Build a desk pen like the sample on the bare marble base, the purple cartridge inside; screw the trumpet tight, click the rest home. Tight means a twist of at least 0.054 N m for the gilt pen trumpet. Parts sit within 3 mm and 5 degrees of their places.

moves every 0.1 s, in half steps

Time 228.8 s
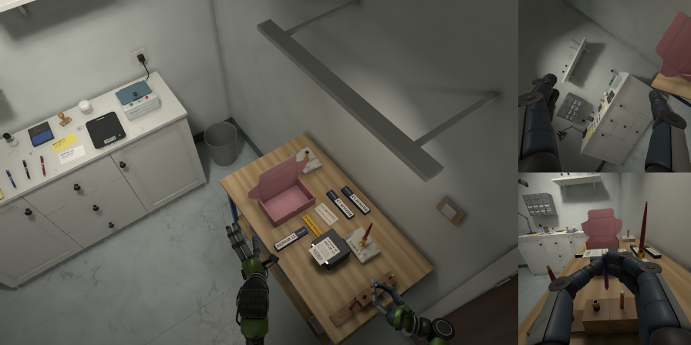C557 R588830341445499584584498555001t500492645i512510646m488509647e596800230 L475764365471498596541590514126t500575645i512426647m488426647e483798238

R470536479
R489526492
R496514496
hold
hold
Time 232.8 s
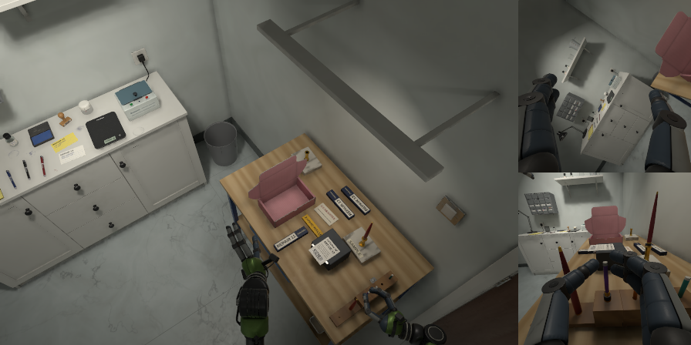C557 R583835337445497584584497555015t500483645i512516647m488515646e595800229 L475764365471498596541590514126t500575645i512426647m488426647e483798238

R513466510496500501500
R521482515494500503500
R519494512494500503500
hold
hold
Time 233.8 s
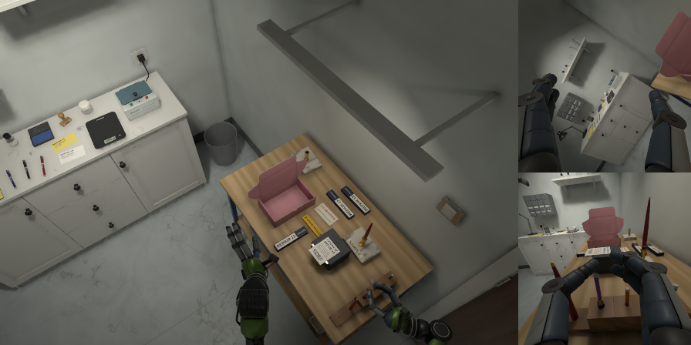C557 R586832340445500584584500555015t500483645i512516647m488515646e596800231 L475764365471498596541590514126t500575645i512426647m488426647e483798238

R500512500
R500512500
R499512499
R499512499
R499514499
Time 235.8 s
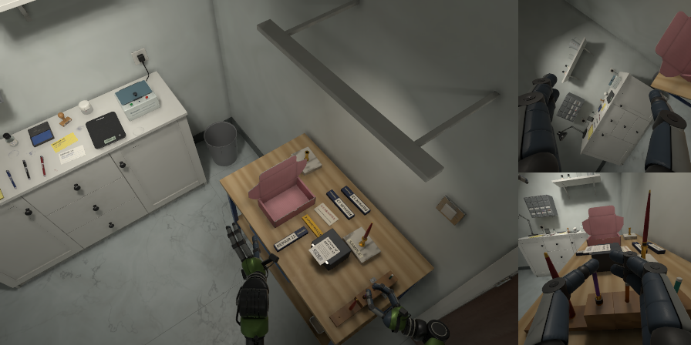C557 R586835340445498584584501555015t500484646i512516647m488515646e598800233 L475764365471498596541590514126t500575645i512426647m488426647e483798238

R499498496
R500494494
R501486487
R498486476t500494500i500505500m500506500
R489504454
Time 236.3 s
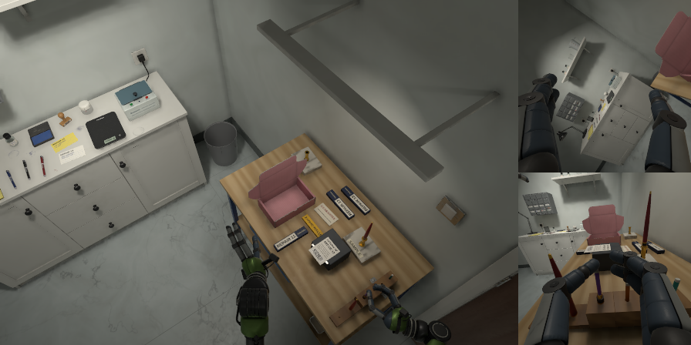C557 R586834339445500584584500555016t500483646i512516647m488516646e596800231 L475764365471498596541590514126t500575645i512426647m488426647e483798238

R475528434499500499500i500505500
R460550423
R451562424500500497500
R444562446500500497500
R444554474
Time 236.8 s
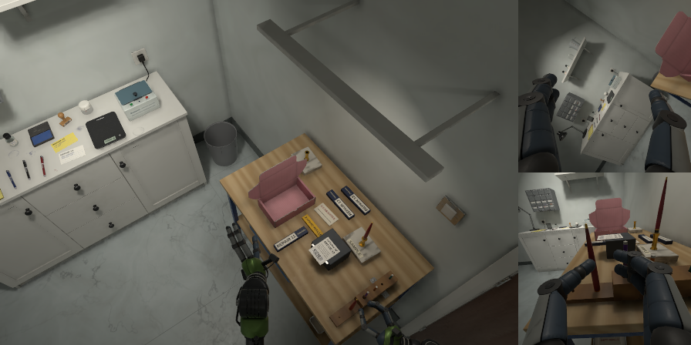C557 R580842326445501584584499555026t500478646i512521647m488521646e591800221 L475764365471498596541590514126t500575645i512426647m488426647e483798238

R452534504
R465516519
R479504519
hold
hold
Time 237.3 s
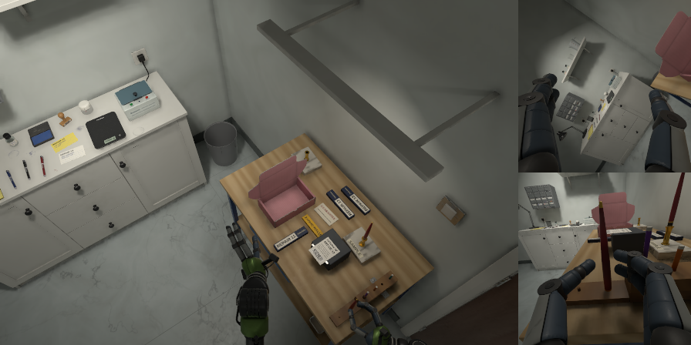C557 R572848327445501584584499555026t500478646i512521647m488521646e592800222 L475764365471498596541590514126t500575645i512426647m488426647e483798238

hold
R496500507501500501500
R495500514500502503500t500505500i500496500m500496500
R495500514i500495500
R496500507t500505500i500495500m500496500
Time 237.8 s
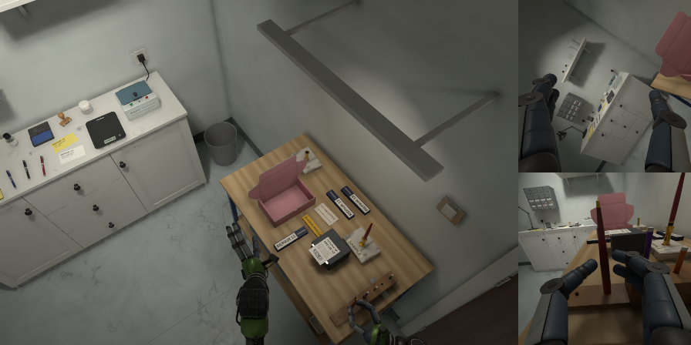C557 R571848329446501584584500554019t500482646i512518647m488518646e593800224 L475764365471498596541590514126t500575645i512426647m488426647e483798238

Rt500506500i500495500m500496500
Rt500505500i500495500m500496500
Rt500505500i500495500m500496500
Rt500506500i500495500m500495500
Rt500500499i500500499m500495500
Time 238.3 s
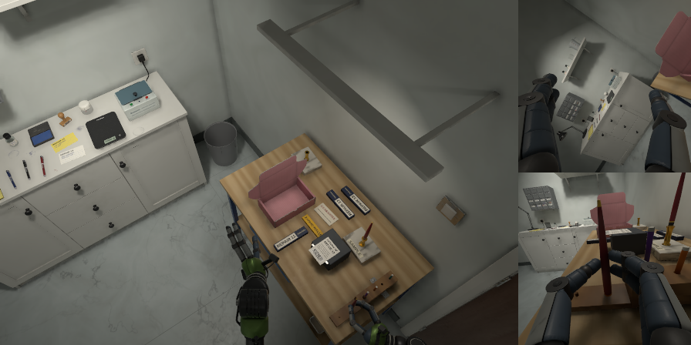C557 R571848329446501584584500554010t500487646i512513647m488514647e593800224 L475764365471498596541590514126t500575645i512426647m488426647e483798238

Rt500503499i500497499m500499500
Rt500508496i500493497m500495498
Rt500514494i500490496m500493496
Rt500514494i500489496m500491496
hold
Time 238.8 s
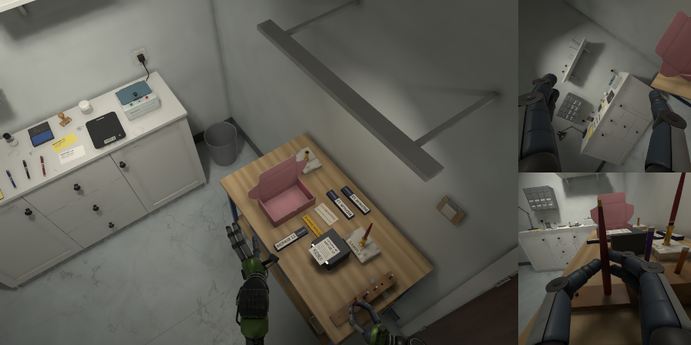C557 R570848329446501584584500554008t500488645i512513647m488513646e593800224 L475764365471498596541590514126t500575645i512426647m488426647e483798238

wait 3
R501500499
hold
hold
R501478499
R501452499
R504420499
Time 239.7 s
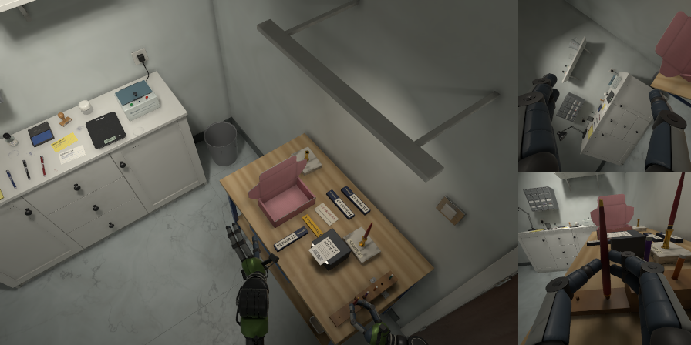C557 R571845330446501584584500554008t500488645i512513647m488513646e592800222 L475764365471498596541590514126t500575645i512426647m488426647e483798238

R507400501
R523392511503500500500
R539394523
R553408534503500500500
R560426539503500500500
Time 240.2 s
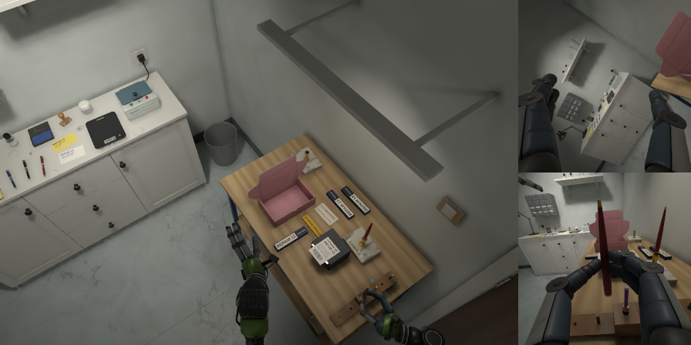C557 R576825333446500584584499554008t500488645i512513647m488513646e591800219 L475764365471498596541590514126t500575645i512426647m488426647e483798238

R550458532
R533486521503500500500
R514502508
hold
R501500499
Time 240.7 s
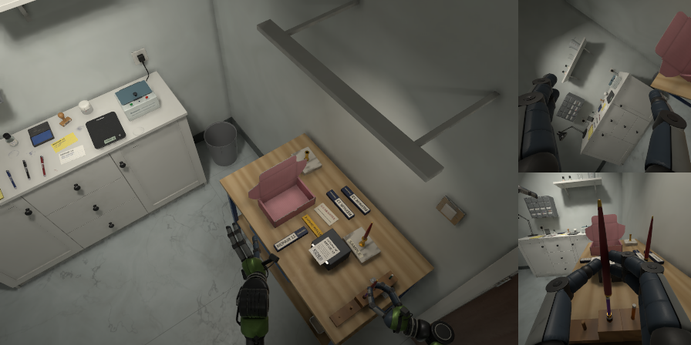C557 R583820338446499584584499554008t500488645i512513647m488513646e593800224 L475764365471498596541590514126t500575645i512426647m488426647e483798238

hold
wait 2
R499504499
R496510499
R496514499
R497516497
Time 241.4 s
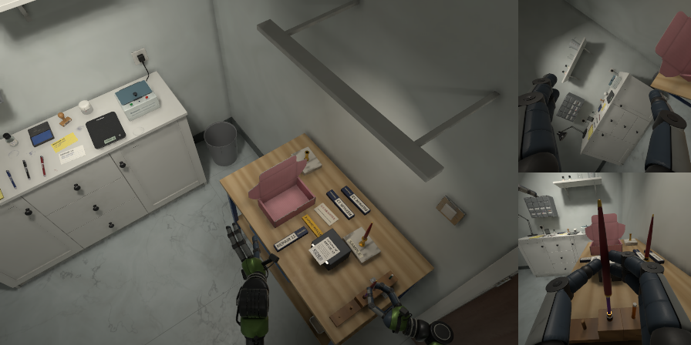C557 R583822338446499584584499554008t500488645i512513647m488513646e593800224 L475764365471498596541590514126t500575645i512426647m488426647e483798238

hold
R500506497t500512495m500490496
hold
hold
hold
R500510500t500520490i500482492m500483493
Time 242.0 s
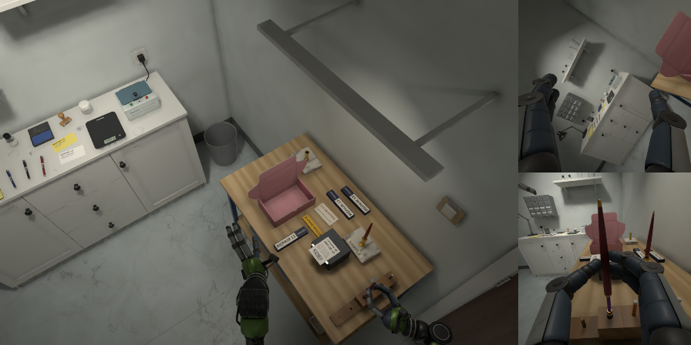C557 R583823338446499584584499554008t500488645i512513647m488513646e593800225 L475764365471498596541590514126t500575645i512426647m488426647e483798238

R501522499t500531481i500473486m500474487
R500534497t500534478i500471484m500472485
R500542497t500533478i500471484
R499540499
R499534499t500532479m500472484
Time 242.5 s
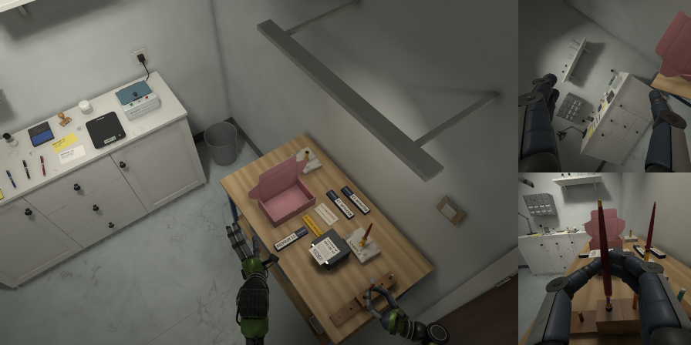C557 R583830338446499584584499554006t500490644i512512646m488513646e594800227 L475764365471498596541590514126t500575645i512426647m488426647e483798238

R500522497
R500510497499500499500
hold
hold
hold
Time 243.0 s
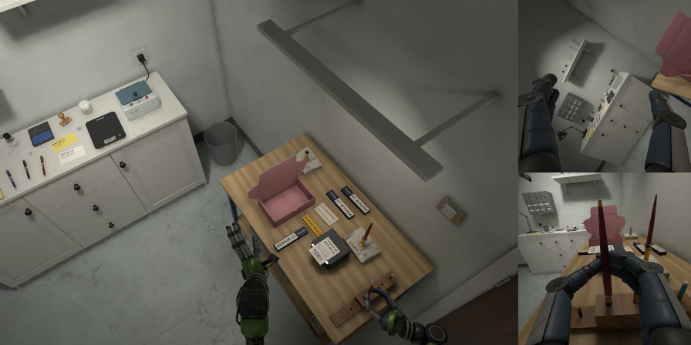C557 R583833338446500584584499554006t500490644i512512646m488513646e595800228 L475764365471498596541590514126t500575645i512426647m488426647e483798238

R499504499500500503500
R499510499501500504500
R499512499
R499512499
R500512497
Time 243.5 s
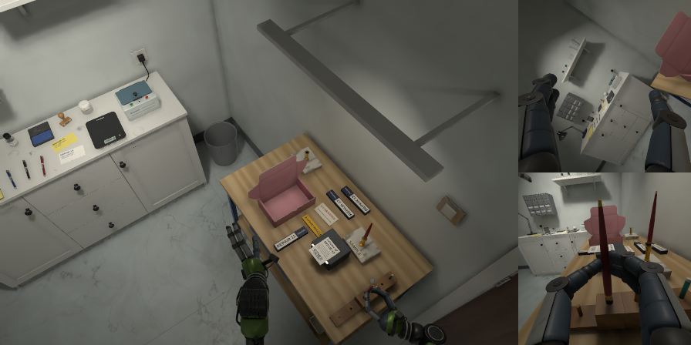C557 R583835338446499584584500554006t500490644i512512646m488513646e595800229 L475764365471498596541590514126t500575645i512426647m488426647e483798238

R499514496
R499516496
R499518496
R499520496
R499524496
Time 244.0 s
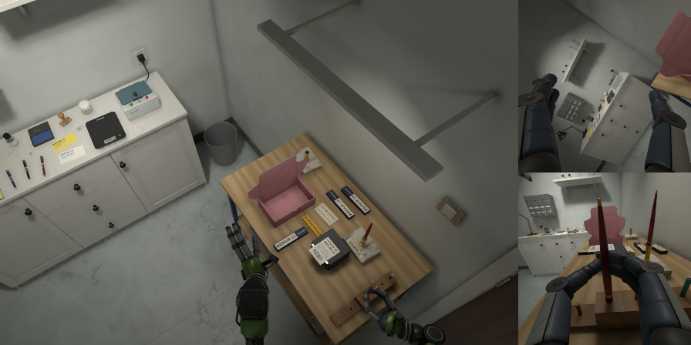C557 R583836337446497584584499554006t500490644i512512646m488513646e596800230 L475764364471498596541590514126t500575645i512426647m488426647e483798238

Rt500533477m500473485
hold
hold
hold
hold
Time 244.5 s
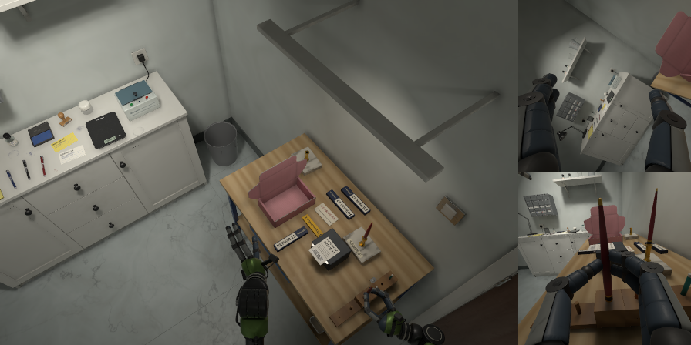C557 R583837338446497584584499554006t500490644i512513647m488513646e596800230 L475764365471498596541590514126t500575645i512426647m488426647e483798238

hold
R499506496497500500500
R500498497500500500500
R499478499
R500456497
R501428499
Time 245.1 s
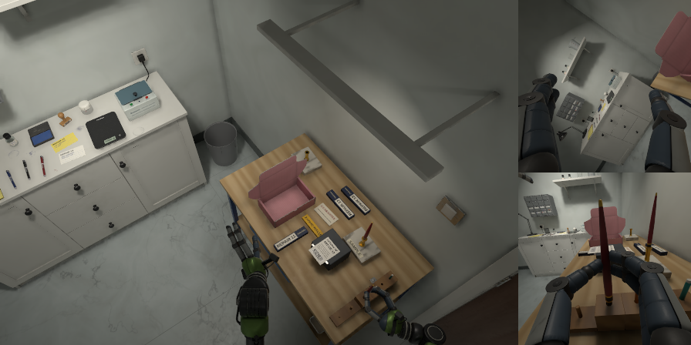C557 R583835338446497584584499554006t500490644i512513647m488513646e595800229 L475764365471498596541590514126t500575645i512426647m488426647e483798238

R504412496
R515392493501500501500
R534376488
R549362484500502503500
R562358482501504504500
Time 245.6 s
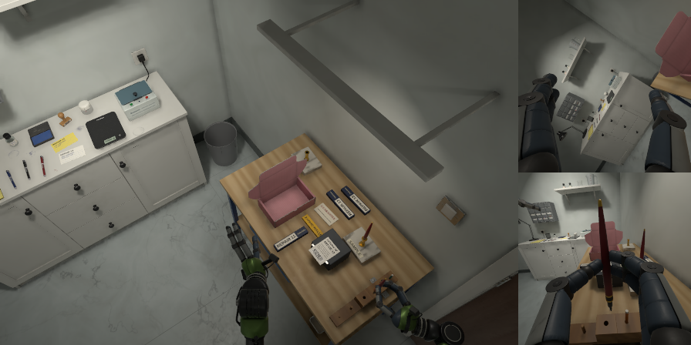C557 R589809336446497584584500554006t500490644i512513647m488513646e592800223 L475764365471498596541590514126t500575645i512426647m488426647e483798238

R569358478
R573358476503504503500
R576358476503504503500
R576360476
R573364476503504503500
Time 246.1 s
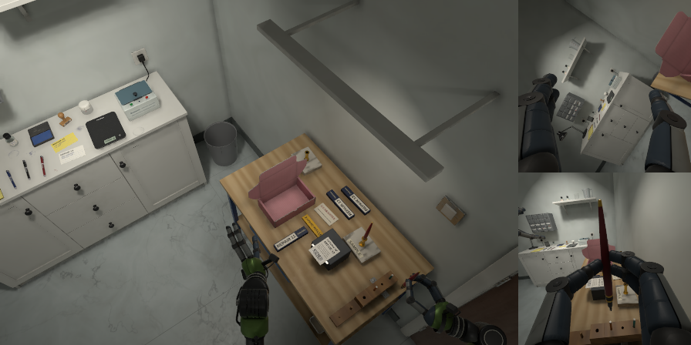C557 R605779332449496586586501551005t500490644i512513647m488513646e594800226 L475764365471498596541590514126t500575645i512426647m488426647e483798238

R569374478
R558398481
R542424485501502501500
R524456490
hold
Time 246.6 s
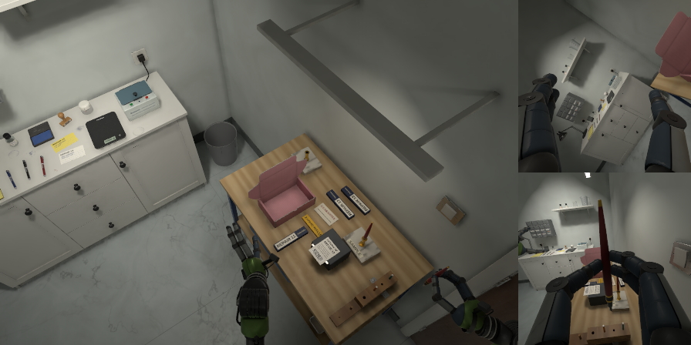C557 R615761329450495587587502550005t500490644i512513647m488513646e602799233 L475764365471498596541590514126t500575645i512426647m488426647e483798238

R503492497501500501500
R499498499
R499500499501500501500
hold
hold
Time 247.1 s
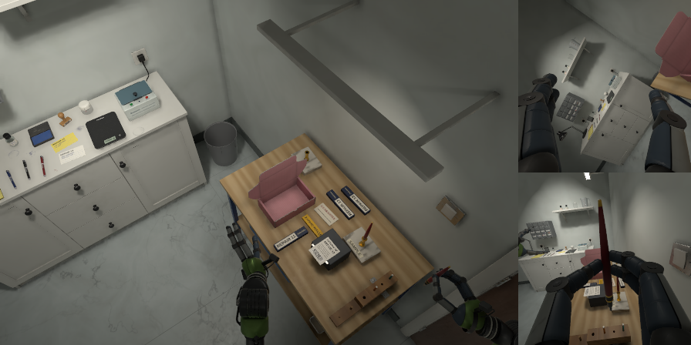C557 R615761329450494587587502550005t500490644i512513647m488513646e602799234 L475764365471498596541590514126t500575645i512426647m488426647e483798238

hold
hold
B501501500
B501502499
B502503499
B502503499
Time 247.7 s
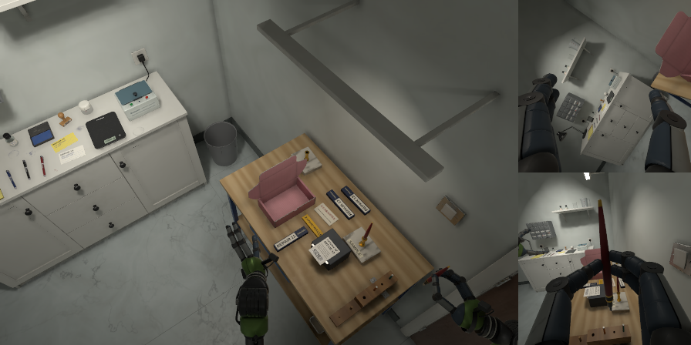C557 R614761329451494587587502550005t500490644i512513647m488513646e601799234 L475764365471498596541590514126t500575645i512426647m488426647e483798239

B503503499
B503504499
B504505499
B504505499
B504505498
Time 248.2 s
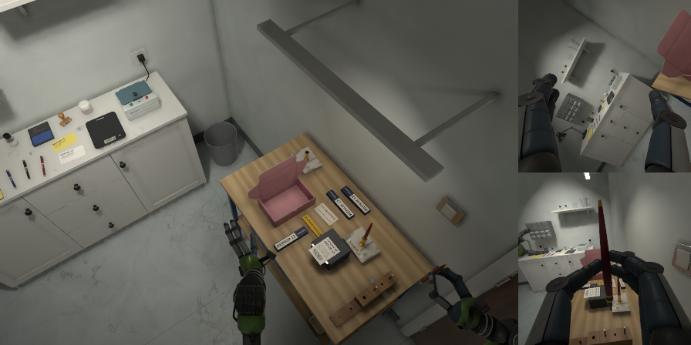C557 R613761330451494587587502549005t500490644i512513647m488513646e599799235 L473764367471498596541590514126t500575645i512426647m488426647e481798241

B505506498
B505507498
B505507498
B505507498
B506507498
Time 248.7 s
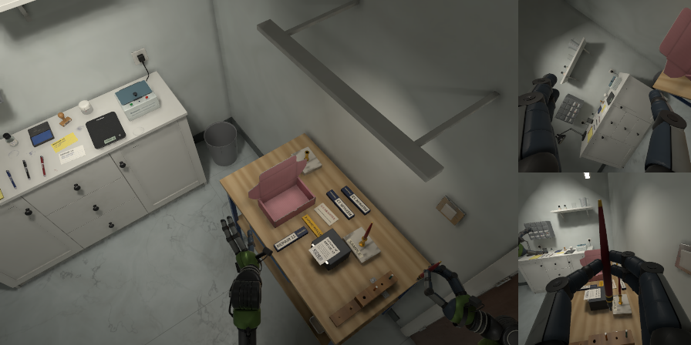C557 R610761333452494587587502549005t500490644i512513647m488513646e596799237 L470764370472498596541590514126t500575645i512426647m488426647e477798244

B506508498
B507508498
B507509498
B507509498
B506509497
